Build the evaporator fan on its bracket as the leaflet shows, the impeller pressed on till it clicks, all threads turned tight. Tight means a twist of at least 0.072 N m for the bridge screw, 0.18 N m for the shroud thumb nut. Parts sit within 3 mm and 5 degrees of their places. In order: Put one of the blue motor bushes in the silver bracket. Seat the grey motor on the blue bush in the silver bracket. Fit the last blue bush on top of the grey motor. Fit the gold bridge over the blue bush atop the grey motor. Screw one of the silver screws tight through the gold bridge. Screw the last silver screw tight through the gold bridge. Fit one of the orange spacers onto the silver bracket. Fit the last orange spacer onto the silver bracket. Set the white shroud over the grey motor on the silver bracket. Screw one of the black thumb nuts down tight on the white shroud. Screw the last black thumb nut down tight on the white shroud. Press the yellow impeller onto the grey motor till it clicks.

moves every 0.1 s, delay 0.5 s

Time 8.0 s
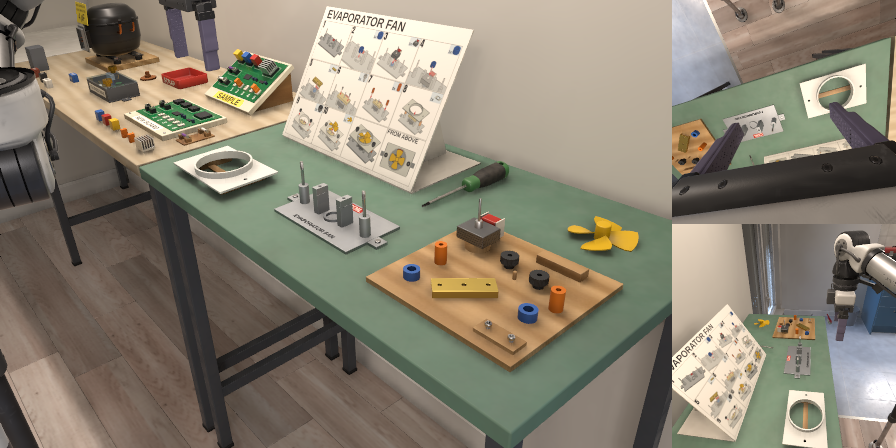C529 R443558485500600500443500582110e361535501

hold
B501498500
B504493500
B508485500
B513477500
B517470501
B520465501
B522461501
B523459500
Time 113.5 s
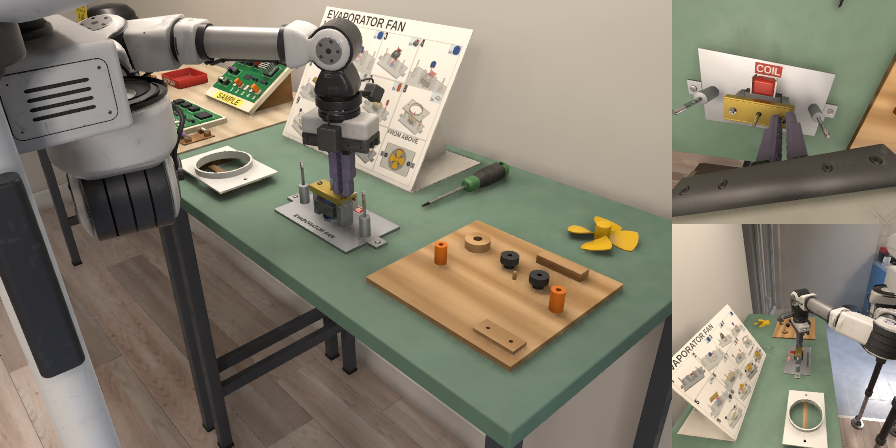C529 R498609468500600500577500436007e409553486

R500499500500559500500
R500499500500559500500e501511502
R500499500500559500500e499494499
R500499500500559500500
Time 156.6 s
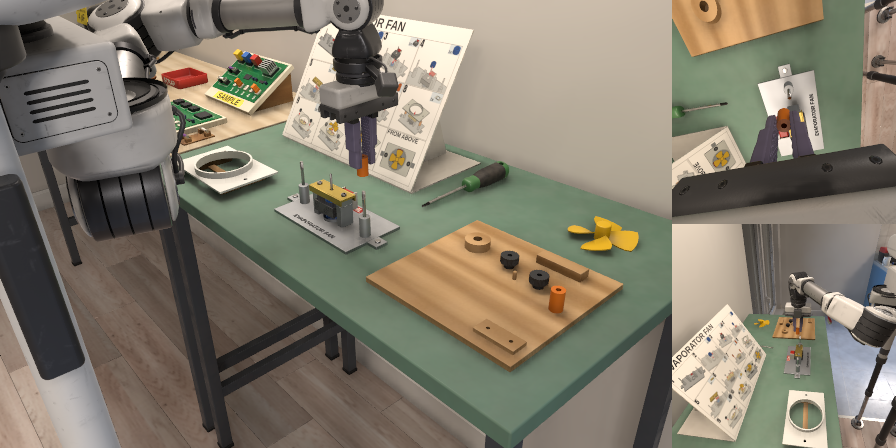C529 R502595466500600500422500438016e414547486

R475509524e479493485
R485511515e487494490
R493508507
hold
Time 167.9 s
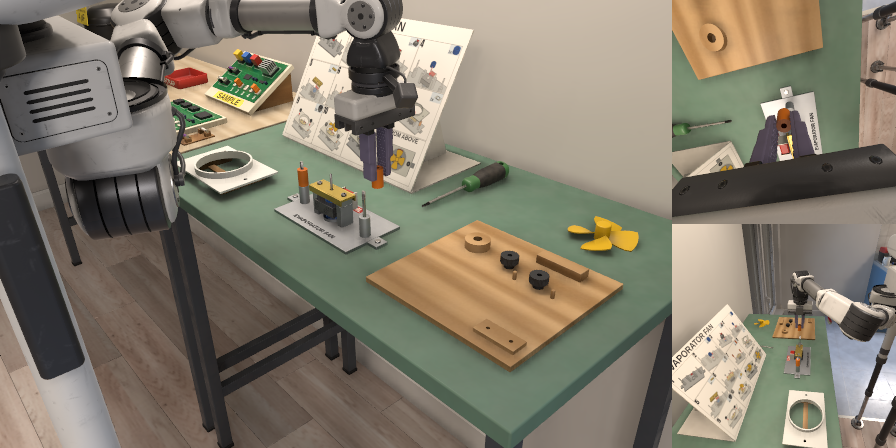C529 R508596456500600499422500438017e423546487

hold
R499502499
R499504499
R499505499
R500506500
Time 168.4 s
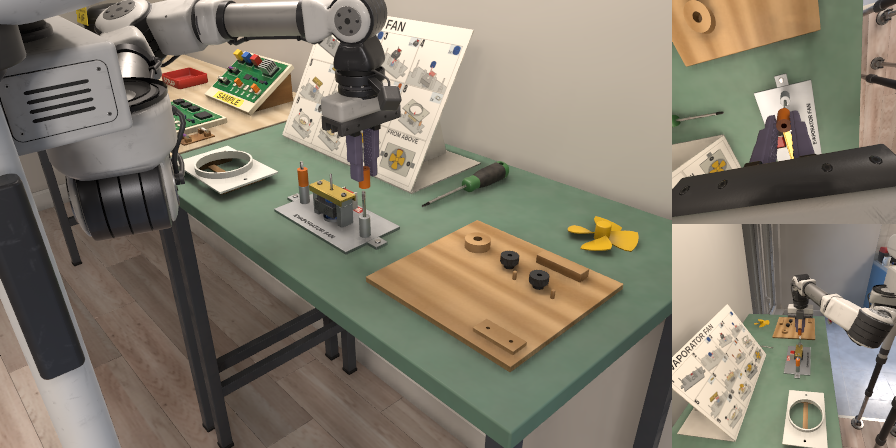C529 R506598458500600500422500438017e420547487

R500506500
R500506500
R500506500
R500506500
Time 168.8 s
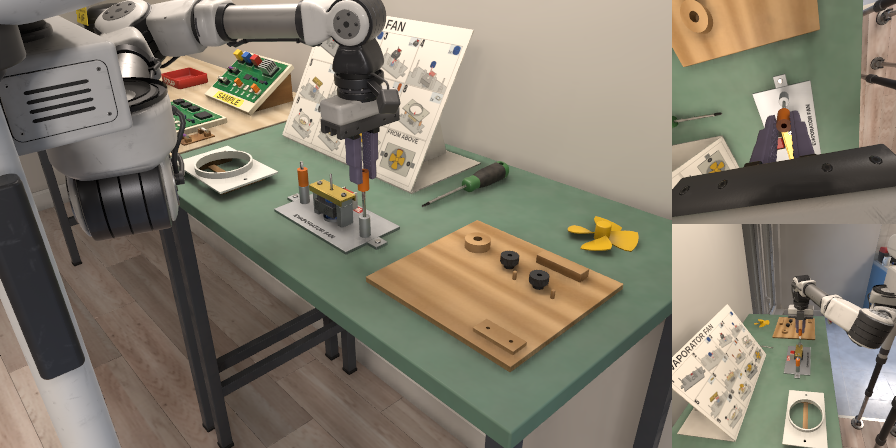C529 R505600457500600500422500438017e420548487

R500506500
R500505500
R500505500
R500506500
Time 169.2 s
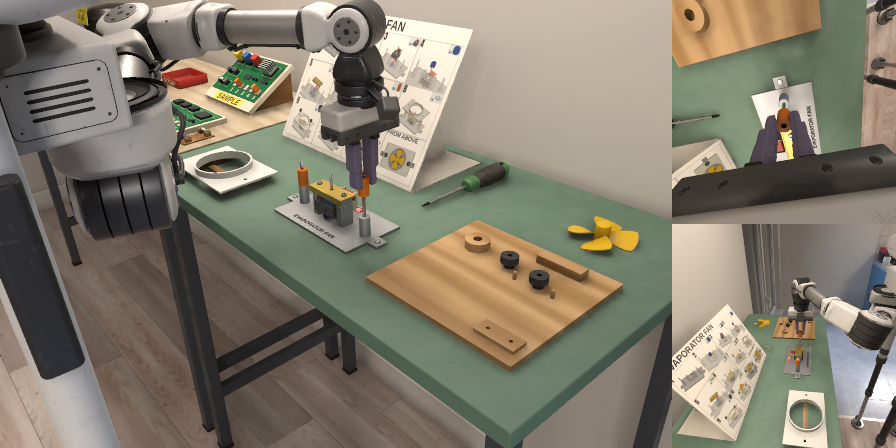C529 R505602458500600500422500438017e420549488

R500506500
R500506500
R500506500
R500506500
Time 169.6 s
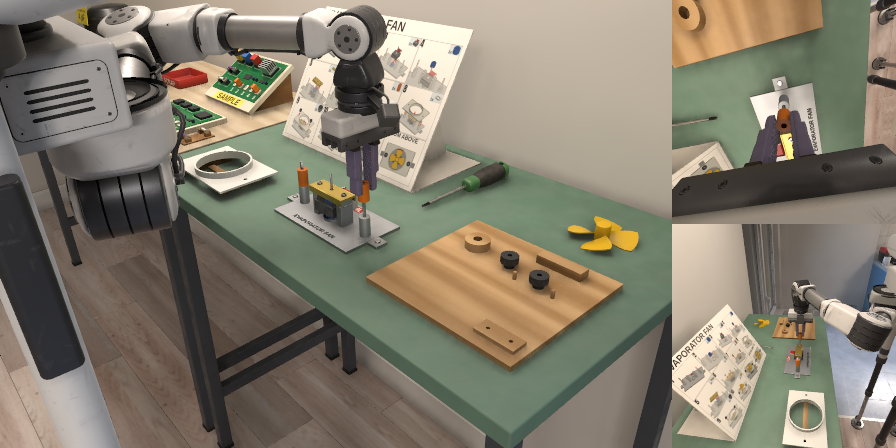C529 R505604458500600500422500438017e420550488

R500505500
R500505500
R500506500
R500506500
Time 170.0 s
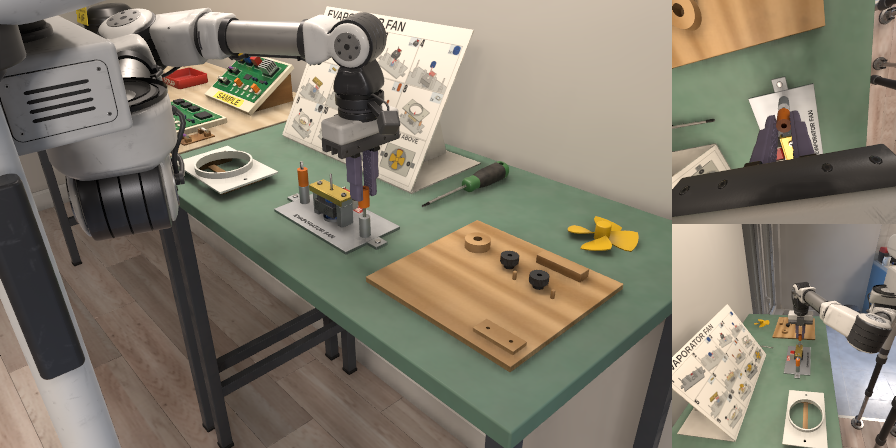C529 R505607458500600500422500438017e420551488

R500506500
R500505500
R500504500
hold
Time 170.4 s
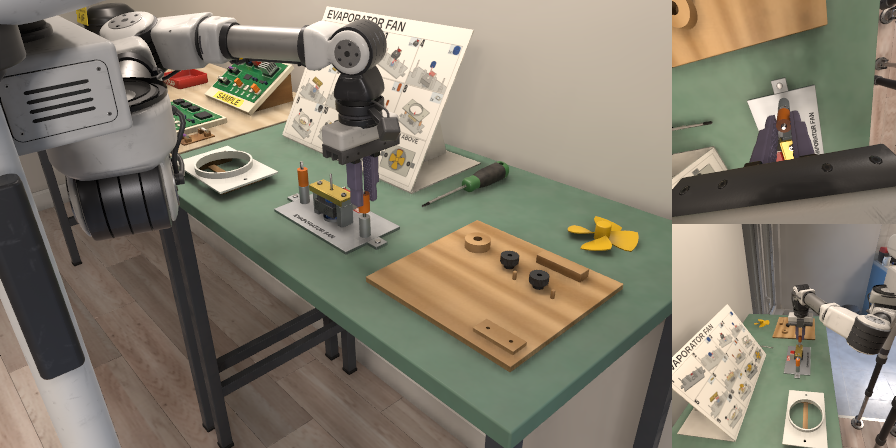C529 R505609458500600500422500438017e420552489

hold
R500500500
hold
hold
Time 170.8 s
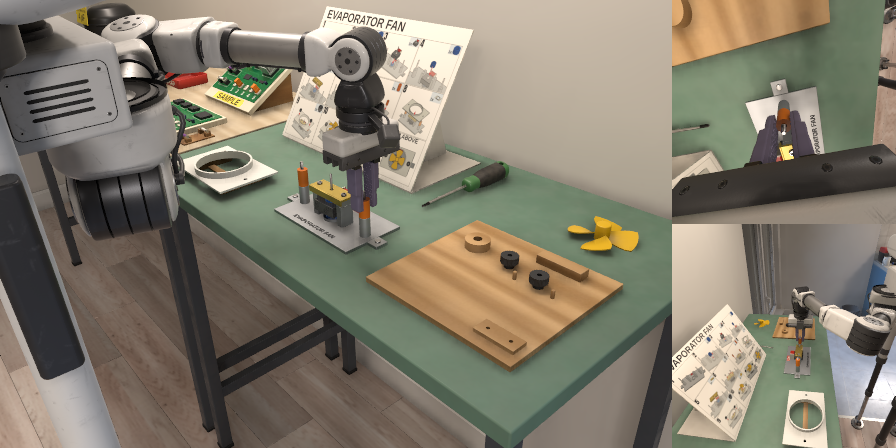C529 R505611458500600500422500438017e420553489

hold
R500500500500500500510
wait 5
R500498500
R500493500
R500487500
R500480500
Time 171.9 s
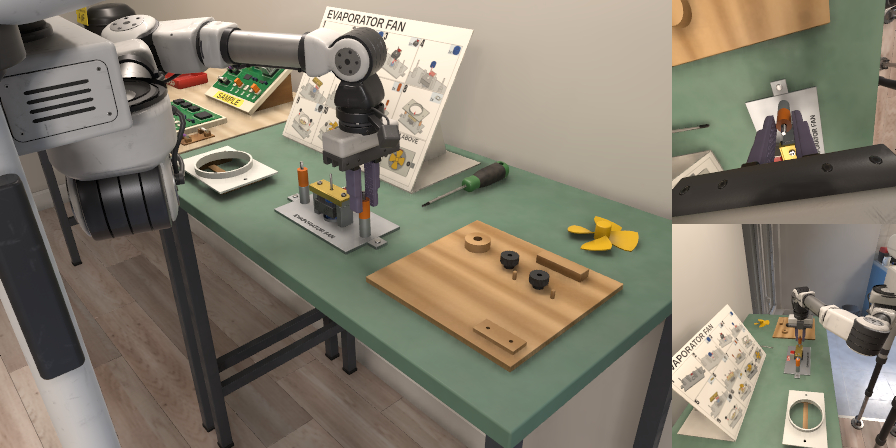C529 R505611458500600500422500438027e420553489

R498475502500500500491
R494472508
R487475517
R477483529
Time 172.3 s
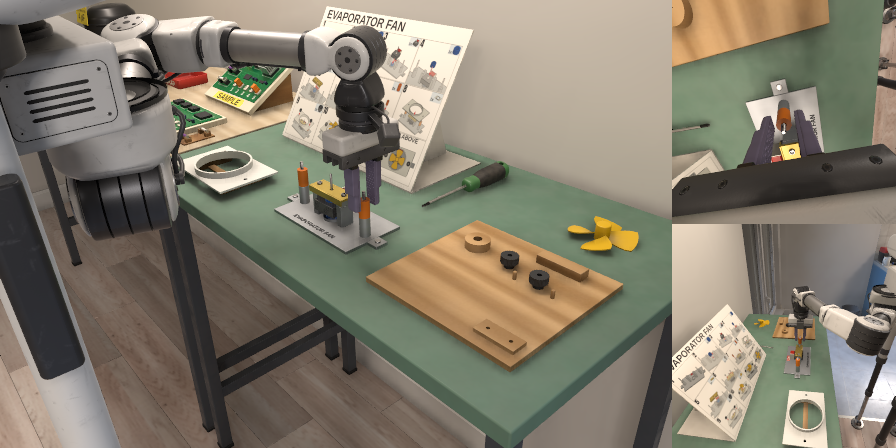C529 R505609458500600500422500438027e420552488

R469493537
R466501541
R466506542
R466508542
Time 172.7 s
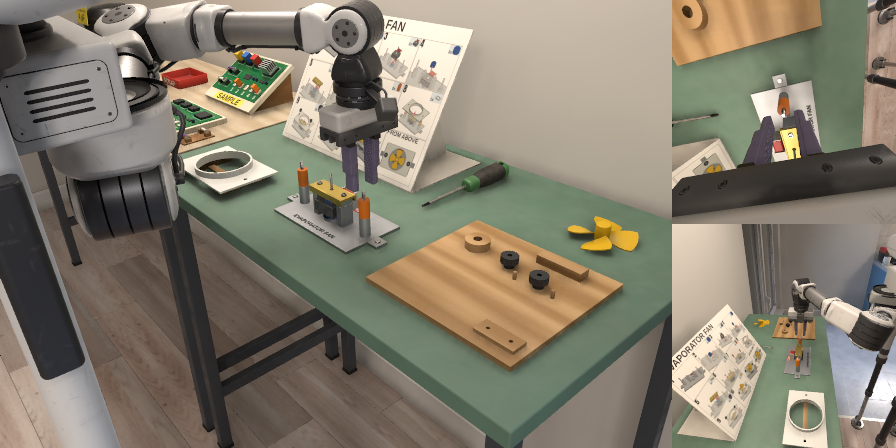C529 R504599460500600500422500438027e416548487

R465508542
R466508542
R466509542e477497484
R466509542e480491484
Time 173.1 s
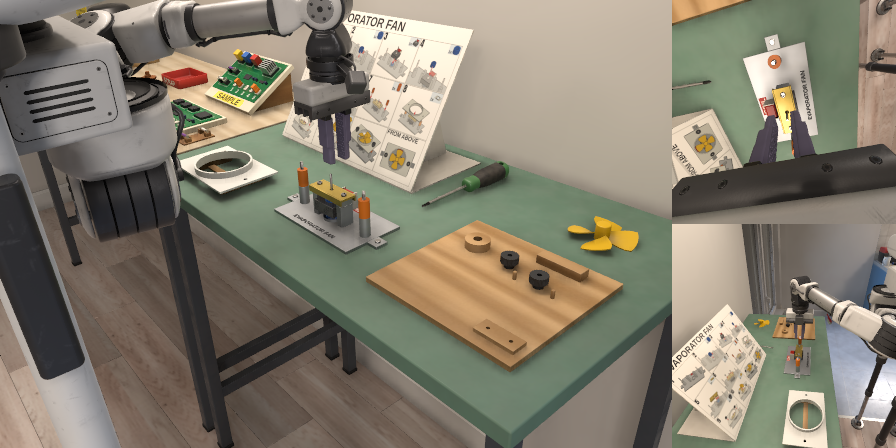C529 R492596475501600499422500438018e401552483

R466507542
R466508542
R466509542
R466509542
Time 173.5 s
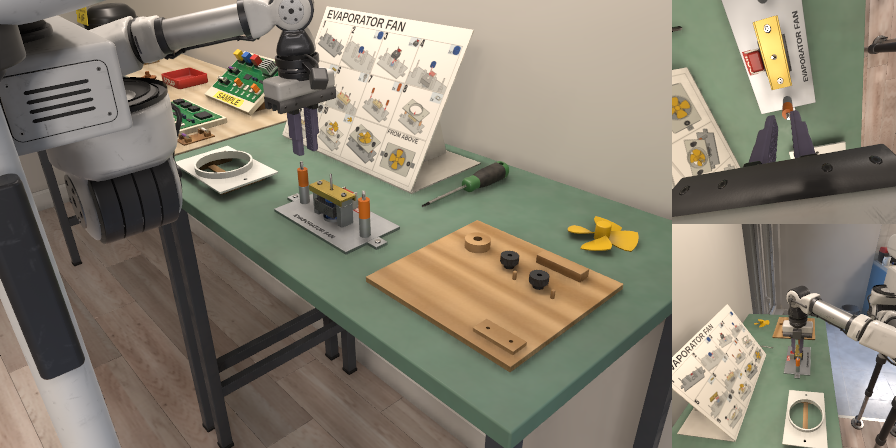C529 R480600493501600499422500438018e390556477

R467509541500500501500
R468511540
R472513535
R478514526
